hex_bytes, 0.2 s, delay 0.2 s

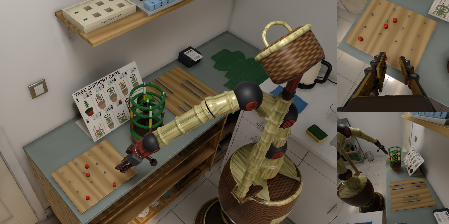R -134 1293 809, -48 87 15, 30 0 95, 32. Camera 1463, 5 75 66, 100 -6 0

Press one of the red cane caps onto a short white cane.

7927688E97FC7E47E3C2A
